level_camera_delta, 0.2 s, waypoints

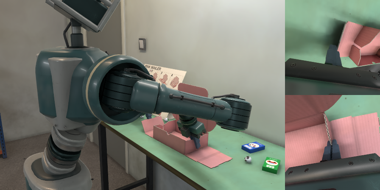R 223 477 1003, 32 92 22, 58 0 -82, 2. L 31 458 1265, 20 94 -28, 54 -35 -77, 0. Base. Camera 504, 0 25 97, 100 1 0

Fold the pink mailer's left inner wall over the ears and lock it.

R498514500499500501498 L512500485497500499512 B500500500
